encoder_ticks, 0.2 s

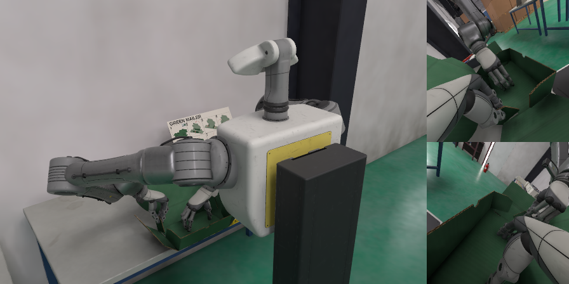R joints 78 33 -123 100 53 -2 15, 509 -4 817, 1 2 -100, -7 100 2, 98, tips 9 -6 134, 25 108 135, 7 108 134, -12 109 131. L joints 62 55 -97 86 -52 31 106, 548 153 875, -1 0 -100, -8 100 0, 0, tips 17 -41 134, 23 -53 135, 6 -55 135, -11 -57 130. Torso joints 833. Base. Camera -629 612 1726, 79 -48 -39, -53 -84 -3
2933,2425,649,3183,2650,2020,2215,98,9,-6,134,25,108,135,7,108,134,-12,109,131,2757,2674,948,3026,1454,2400,3251,0,17,-41,134,23,-53,135,6,-55,135,-11,-57,130,833,0,0,2048

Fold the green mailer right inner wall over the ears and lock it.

2935,2415,636,3173,2658,2026,2216,97,8,-5,134,25,108,135,7,108,135,-12,108,131,2766,2699,897,3110,1344,2242,3297,0,20,-72,120,20,-36,127,5,-47,130,-11,-55,130,832,0,0,2048
